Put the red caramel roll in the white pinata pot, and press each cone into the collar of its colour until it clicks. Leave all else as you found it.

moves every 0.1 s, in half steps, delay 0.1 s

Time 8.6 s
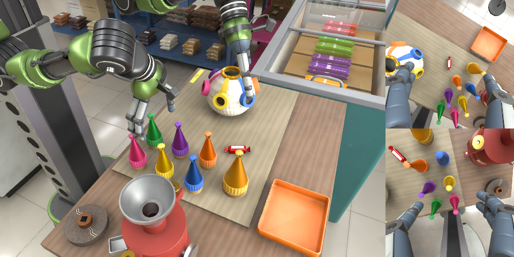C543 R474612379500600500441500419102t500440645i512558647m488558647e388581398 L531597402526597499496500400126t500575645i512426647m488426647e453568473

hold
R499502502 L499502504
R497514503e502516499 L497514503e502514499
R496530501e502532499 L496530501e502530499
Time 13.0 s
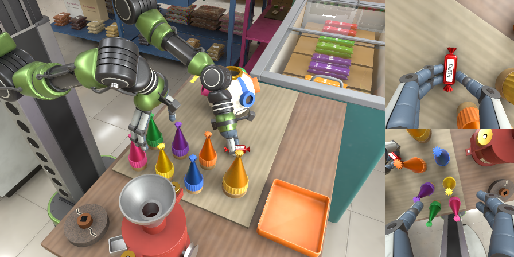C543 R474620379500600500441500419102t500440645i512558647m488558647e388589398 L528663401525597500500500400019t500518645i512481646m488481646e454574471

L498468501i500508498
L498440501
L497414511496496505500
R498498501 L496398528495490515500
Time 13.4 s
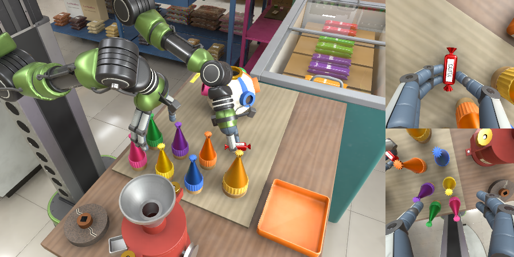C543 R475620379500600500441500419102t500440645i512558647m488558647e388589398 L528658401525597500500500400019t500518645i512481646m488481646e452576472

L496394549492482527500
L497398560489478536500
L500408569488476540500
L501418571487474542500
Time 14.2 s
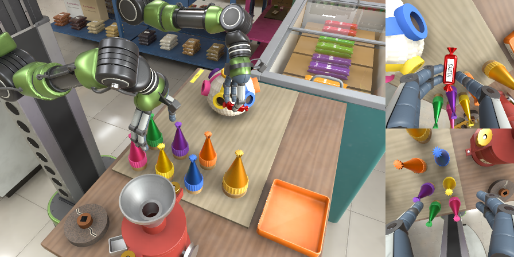C543 R475620379500600500441500419102t500440645i512558647m488558647e388589398 L528630419489599489525492403019t500518645i512481646m488481646e453580484

L503442574485476542500
L505444575485478542500
L504448576483478543500
L506450577483478543500
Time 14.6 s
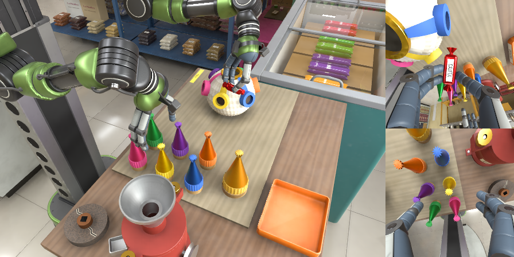C543 R475620379500600500441500419102t500440645i512558647m488558647e388589398 L528621431469593479539492408019t500518645i512481646m488481646e457579489

L505454579483478543500
L507456580483478543500
L507462581481478542500
L509466582480478544500
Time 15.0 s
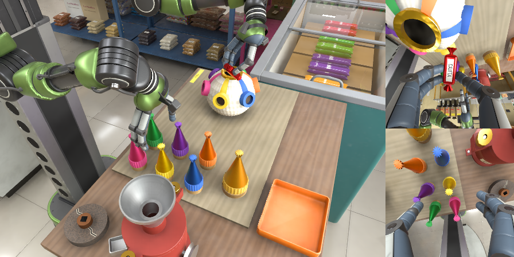C543 R475620379500600500441500419102t500440645i512558647m488558647e388589398 L529614443451580465551494414019t500518645i512481646m488481646e462578496

L509478582481480542500
L510490578482480540500
L506510562484486533500
L503536539
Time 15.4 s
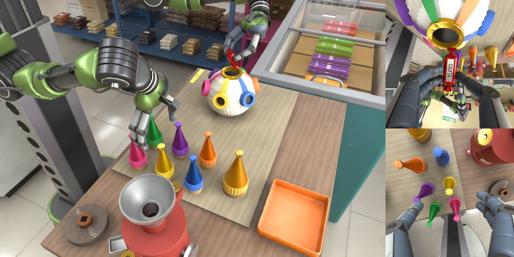C543 R475620379500600500441500419102t500440645i512558647m488558647e388589398 L530610455440563451562498422019t500518645i512481646m488481646e466576503

L499552516495496511500
L498556506
L498548499
L496536499
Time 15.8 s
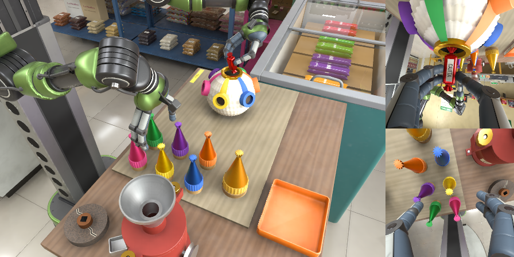C543 R475620379500600500441500419102t500440645i512558647m488558647e388589398 L531618458437556447564500423019t500518645i512481646m488481646e469574505

L496522499
hold
hold
hold
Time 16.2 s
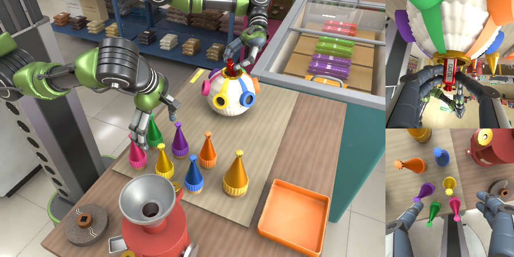C543 R475620379500600500441500419102t500440645i512558647m488558647e388589398 L531622458437557447564500423019t500518645i512481646m488481646e470573505

hold
hold
hold
L494498498
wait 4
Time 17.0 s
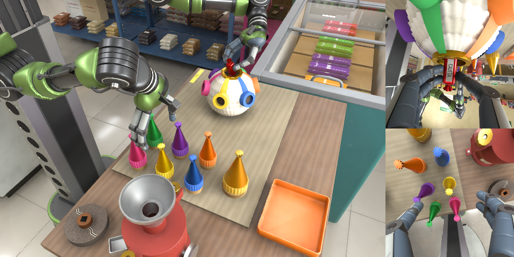C543 R475620379500600500441500419102t500440645i512558647m488558647e388589398 L531622458437557447564500423019t500518645i512481646m488481646e469573505

R498504499 Lt500496499i500504499m500504499
R498508499 Lt500499500i500501500m500501500
R500512500 Lt500502500i500498500m500498500
R500514500 Lt500503500i500497500m500497500
R500514500 L496490499t500504500i500496500m500496500
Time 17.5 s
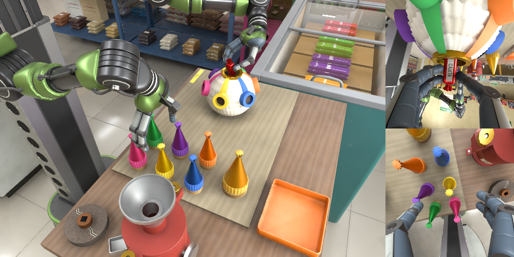C543 R475621379500600500441500419102t500440645i512558647m488558647e388589398 L531622458437557447564500423023t500520645i512480647m488480647e469573505

R499514502 L496482499503500497500t500508500i500492500m500492500
R499514502 L494478498509498490500t500516500i500485500m500485500
R500514500 L492480498520496481500t500523500i500478500m500478500
R500514500 L492484498527494473500t500523500i500478500m500478500
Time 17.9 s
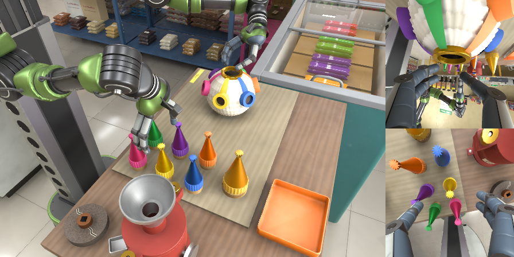C543 R475624379500600500441500419102t500440645i512558647m488558647e387589398 L530620458439560448565500424045t500531645i512469647m488469647e468574505

R498514499 L492488498533494466500
R498514499 L495492496534494464500
R500514500 L497494497536494463500
R500514500 L499496498536492463500
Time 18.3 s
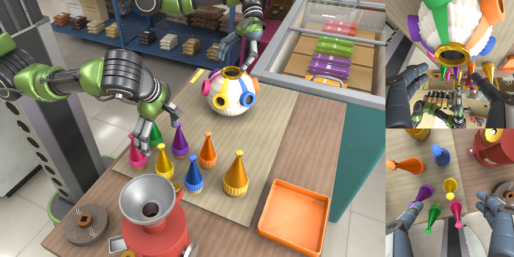C543 R476626379500600500441500419102t500440645i512558647m488558647e387589398 L530619458453578459567502426082t500550645i512451647m488451647e459580503

R500514500 L498496499536492463500
L498498499535492460500
L498498501535494460500
L496502499537494461500
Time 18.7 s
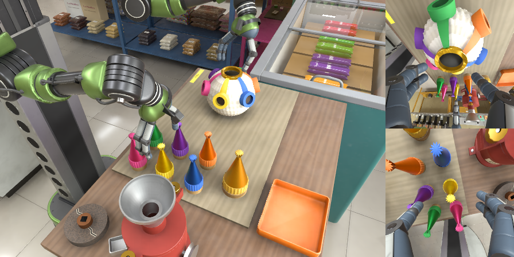C543 R476628379500600500441500419102t500440645i512558647m488558647e387589398 L531619458472592474571502429083t500551645i512451647m488451647e451584501

L494508498536492463500
L490518497536492465500
L490526497531492467500
L492536498521496477500
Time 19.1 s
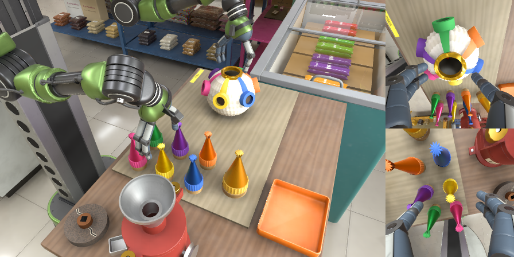C543 R476628379500600500441500419102t500440645i512558647m488558647e387589398 L531621458492599493574501433083t500551645i512451647m488451647e443587499

L494542498512498487500
L496534499
hold
hold
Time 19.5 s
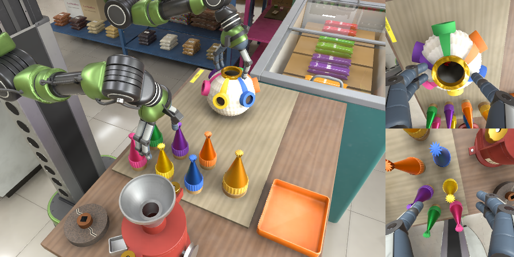C543 R476628379500600500441500419102t500440645i512558647m488558647e387589398 L530627458500600500575500434083t500551645i512451647m488451647e437589498

L498502501
hold
hold
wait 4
R499544502t500509500i500493500m500493500 L498500499t500491500i500508500m500508500
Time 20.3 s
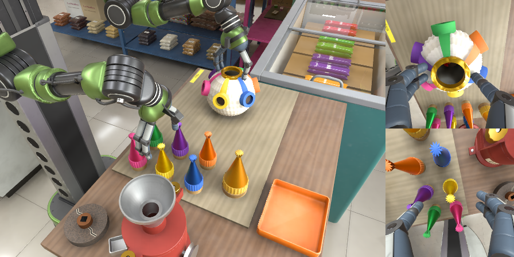C543 R476628379500600500441500419102t500440645i512558647m488558647e387589398 L530628458500600500575500434083t500551645i512451647m488451647e437589499

R499586502t500512500i500489500m500489500 L497502497t500487500i500511500m500512500
R498618501t500512500i500489500m500489500 L497502495t500488500i500511500m500512500
R496618501t500512500i500489500m500489500 Lt500499500i500499500m500499500
R496600501t500512500i500489500m500489500 Lt500496500i500501500m500502500
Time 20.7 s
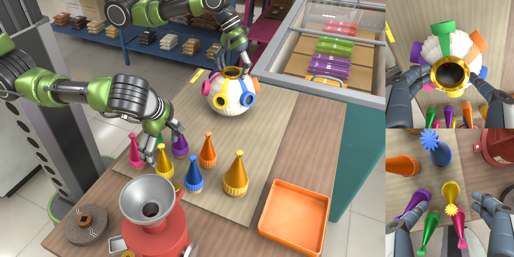C543 R476641379500600500441500419080t500451645i512548647m488548647e386590399 L530628458500600500575500434068t500543645i512458647m488458647e437589498

R496576501t500512500i500489500m500489500 Lt500491499i500505499m500505499
R498548499t500512500i500488500m500488500
R498526499t500512500i500488500m500488500 L496500501
Rt500512500i500488500m500488500 Lt500489499i500507500m500508500
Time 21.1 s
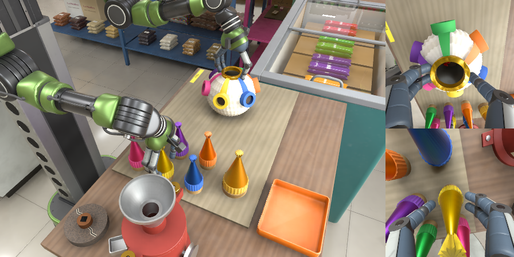C543 R476653379500600500441500419052t500466646i512535647m488535647e386590399 L530628457500600500575500434068t500543645i512458646m488458646e437589498

Rt500511500i500487500m500487500 Lt500488499i500508500
R498496501t500505499i500497499m500496499 Lt500487499m500509500
R497490503t500505498 L498498501
R497470503 L498496501
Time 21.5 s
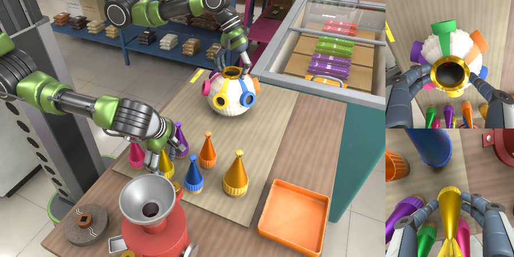C543 R476654379500600500441500419041t500471646i512529647m488530648e386590399 L530628457500600500575500434067t500542645i512459647m488459647e437589498

R496444505t500507498i500494498m500493498 L498494501500504500500
R488418528500498492500i500494499 L496494501500530500500
R474402557501496482500t500507499i500493499m500492499 L496494501498558499500
R466396584505494470500t500508498 L497494503499580498500
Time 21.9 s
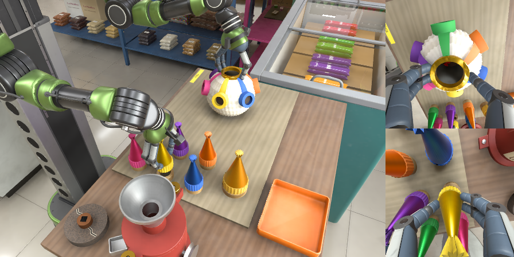C543 R476645381502600500441501419037t500473645i512527646m488528646e385590400 L530628457499600500570501428066t500542645i512458647m488459647e438589498

R467398601505492464500t500509498m500492499 L499494504499592498500
R482406609508490459500t500510498i500493499m500491498 L502496501499596498500t500490499i500510499m500510499
R499418615509488457500 L502494499498596499500
R518442614510486453500t500511497i500491498m500490497 L501496496498596499500
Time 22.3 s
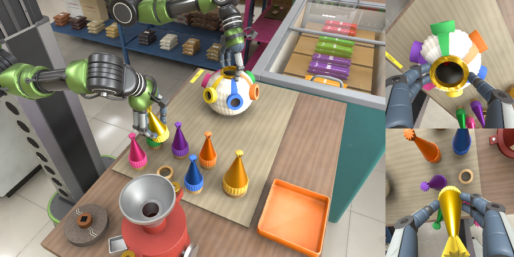C543 R472629397522598503446515417036t500474645i512527647m488528647e371593406 L530628458500600501528501404066t500541645i512458647m488458647e442588499

R528470609509486450500t500512496m500489497 L501494498498592499500
R535496598509488450500t500513496i500490497m500488497 L499494502498568499500
R536514588507488450500 L499496504
R533528577507490450500t500514496i500488497m500487497 L496504505
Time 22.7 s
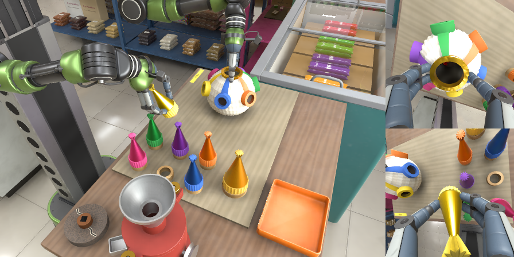C543 R477624414546588510459531414035t500475645i512527647m488528647e361594409 L530628458500600500483500401066t500541645i512458647m488458647e450584498

R529534571505492449500 L493514504
R522540567503496449500t500516495i500487497m500485496 L490524505
R518540566503498449500 L488532505
R515542569501502448500t500517494i500486496m500484496 L488534505i500507500m500507500
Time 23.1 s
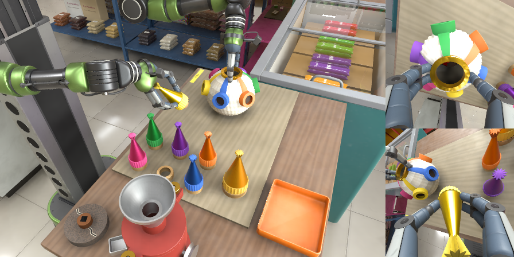C543 R483629426567572514473542414035t500475645i512527647m488527647e355593410 L530628458501600500479501402066t500542645i512459647m488459646e451584497

R514540571500504450500t500518494i500485496 Lt500494500i500503500m500504501
R510538576497506453500t500519493i500484495m500483495
R510534578497506455500
R509526582494508458500t500520493i500483495m500482495
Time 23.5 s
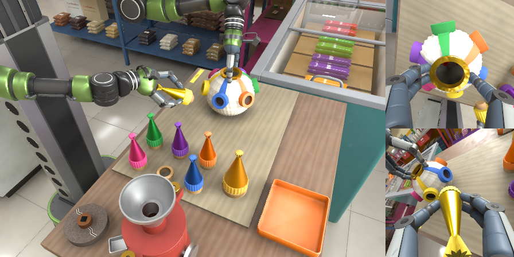C543 R485635438585551513484549414035t500475645i512527647m488527647e352593409 L530629458502600501479501402068t500542645i512457646m488457646e450584497

R508522584495508463500t500521492i500482494m500481494
R506518583494510465500
R505514579493508469500t500522492i500481494m500479494
R506510556494508477500
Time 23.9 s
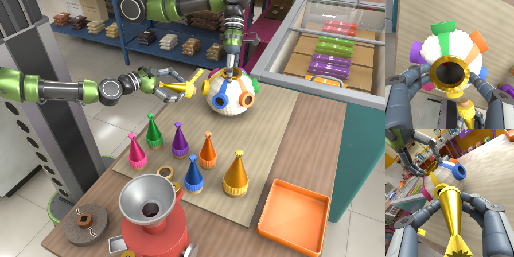C543 R486638451594533508491549413034t500476644i512527647m488527647e356593408 L530629458502600501479501402068t500542645i512457646m488457646e450584497

Rt500524491i500479493m500478493
hold
Rt500525490i500478492m500477492
hold
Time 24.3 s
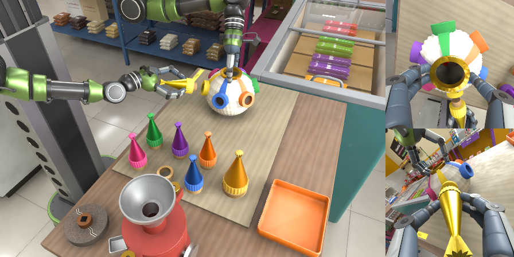C543 R487639456596526505492548413034t500475644i512527647m488527647e361594409 L530629458502600501479501402068t500542645i512457646m488457646e450584497

R501498502500498500500t500527489i500477492m500475491
hold
Rt500528488i500475491m500474491
R500500500
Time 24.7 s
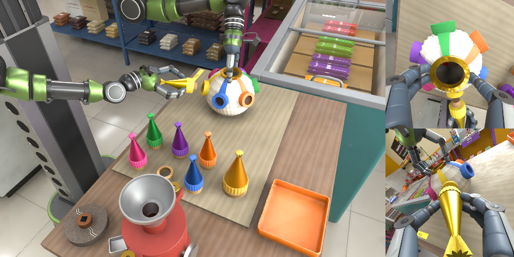C543 R487638456596526506492548413034t500475644i512527647m488527647e361594409 L530629458502600501479501402068t500542645i512457646m488457646e450584497

Rt500529487i500474490m500473490
R506500502499504502500
R513502504497512503500
R521504506496514505500
R529508507
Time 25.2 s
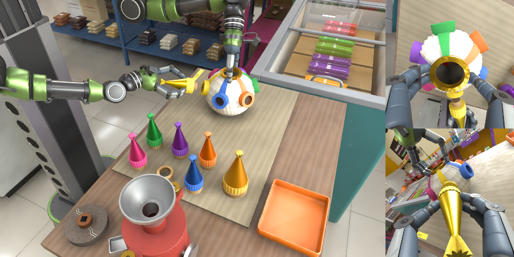C543 R487638456596526504490547413035t500475644i512527647m488527647e361594409 L530629458502600501479501402068t500542645i512457646m488457646e450584497

R530510505
R529510502
R527506502
R527508502
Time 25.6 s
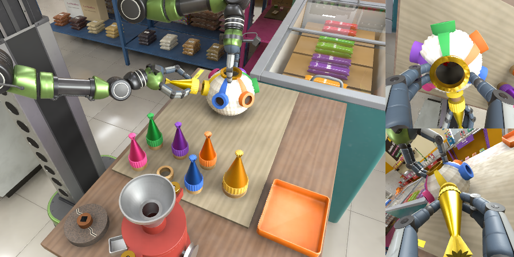C543 R492640457596528499486546412035t500475644i512527647m488527647e365593411 L530629458502600501479501402068t500542645i512457646m488457646e450584497

R529506502
R531510501
R531508501
R529508502
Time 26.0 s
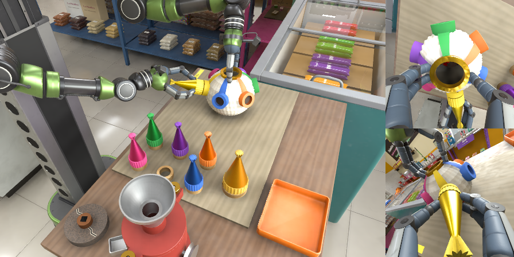C543 R496641457596528499486546412034t500476644i512527647m488528647e370593413 L530629458502600501479501402068t500542645i512457646m488457646e450584497

R530508503500502500500
hold
R520508502
R508504500 L494528505
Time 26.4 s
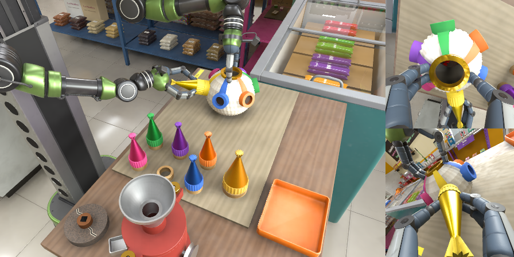C543 R496641457596527499486546412032t500477643i512527646m488527647e371593413 L529629458503600501479501402069t500542645i512456646m488456646e450584497

R500502500
R494500498
R492500500
hold
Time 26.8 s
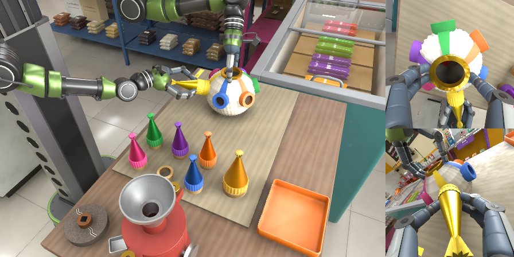C543 R496641457596528498485546412032t500477643i512526647m488527647e370593413 L530629458502600501479501402069t500543645i512457646m488456646e450584498

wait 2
R496500499i500476491m500475491 L497520503m500506501
R498500499t500514496i500488497m500487497 L499512502t500497500i500502500m500503500
R496500499t500486503i500513501m500512501 L502504501t500503501i500497501m500498501
R490498499t500467502i500530500m500530500 L504498499t500508500i500494500m500494500
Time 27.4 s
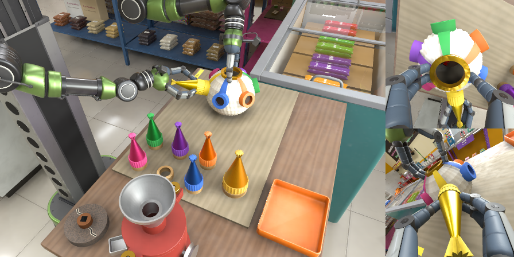C543 R496641457596528499485546413032t500477644i512526647m488527647e370593413 L530629458501600501479501402069t500543645i512457646m488456646e450584497

R473494500t500462501i500535499m500534499 L504496499t500508500i500493500m500494500
R457484496500498500500t500471499i500524499m500524499 Lt500507500i500494500m500495500
R449472474504492501500t500488499i500510499m500509499 Li500498500m500498500
R449460447510484503500t500498500i500502500 L496496501500496500500t500501500
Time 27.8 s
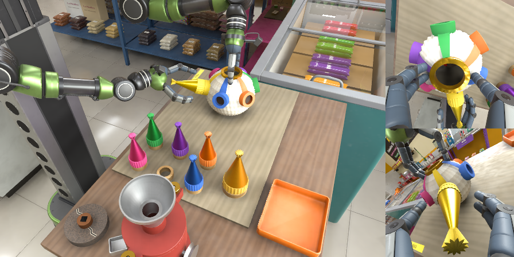C543 R494640457596528499485546413098t500442646i512557647m488557647e366594411 L531629458500600500479500402083t500551645i512450646m488450646e451584497

R458450418515478505500t500501500 L494498500500470500500t500499500
R467446400516474509500 L496498499500442500500
R473444388516472515500 L496500499500420500500
R474442379514472523500 L498500499500410500500
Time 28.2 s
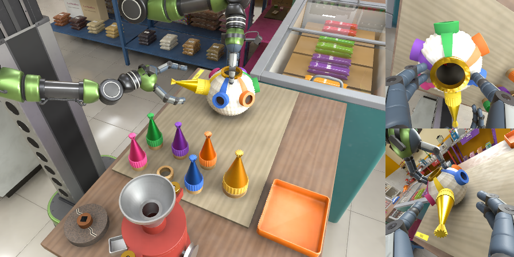C543 R487633447595529510493552415102t500440646i512559647m488559647e354593408 L531628458500600500492500400085t500552646i512450646m488450647e449585498

R474444373511472533500 L498500499500406500500
R473446369509476538500 L498498499499404498500
R478456364505480545500 L498498499499404498500
R485466364502484549500 L498498499499410498500
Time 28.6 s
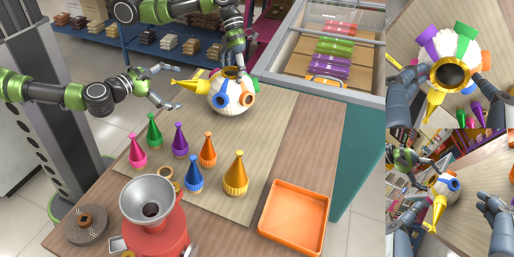C543 R483623428587541527499558418102t500440646i512559647m488559647e351593411 L531628458499600500541501409085t500551646i512450646m488450647e442588499

R499480366499490552500 L498498499499434498500
R509492373496496553500
R521502383493500552500
R526508393491504552500 L498500499500496500500
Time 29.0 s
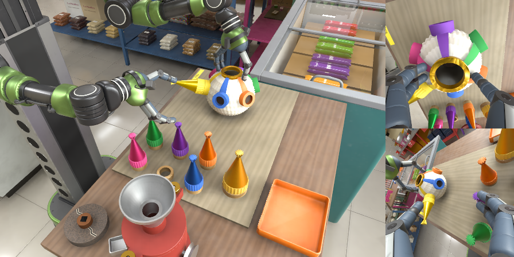C543 R482620407571562533489556418102t500440646i512559647m488559647e361594409 L531628458500600500574500432085t500551646i512450646m488450647e437589499

R529510404487506550500
R530512413485510550500
R531512424483512549500 L498498501
R532514430484514547500
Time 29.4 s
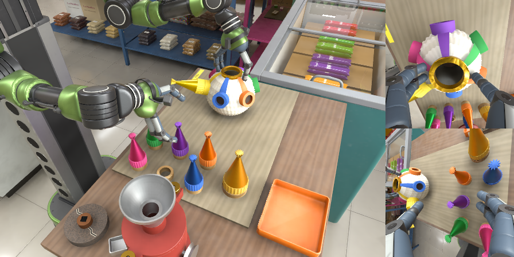C543 R486622390552581528473546416102t500440646i512559647m488559647e376592401 L531629458500600500575500434085t500551646i512450646m488450647e437589499

R532514436482514547500
R532514441482516547500
R531514445480516546500
R532514449478518544500
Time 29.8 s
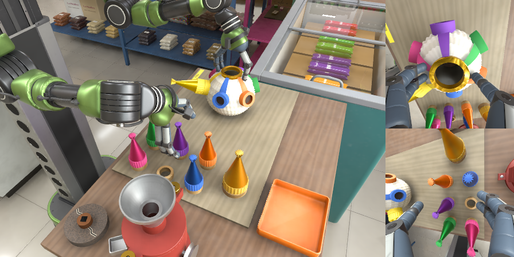C543 R491625379530594517456529415102t500440646i512559647m488559647e390588395 L531628458500600500575500434085t500551646i512450646m488450647e437589499

R531514453478518544500
R529512459480518540500
R521506471485512529500
R511502484
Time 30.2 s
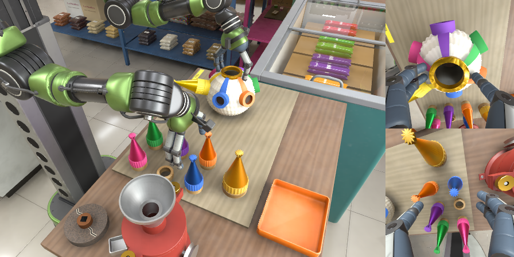C543 R495628371507600504444507418102t500440646i512559647m488559647e403582390 L531628458500600500575500434085t500551646i512450646m488450647e437589499

R502498494496502507500
hold
hold
hold
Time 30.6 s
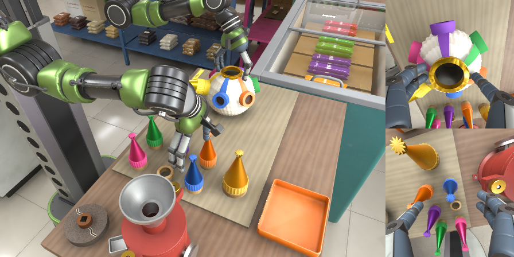C543 R497628369500600500441500419102t500440646i512559647m488559647e407579389 L531628458500600500575500434085t500551646i512450646m488450647e437589499

R498544499t500508500i500492500m500492500 L496498499t500492500i500509500m500509500
R500588500t500512500i500488500m500489500 Lt500488500i500513500m500512500
R498620499t500512500i500489500m500489500 Lt500488500i500513500m500512500
R498620499t500512500i500488500m500489500 L496498499t500498500i500501500m500501500
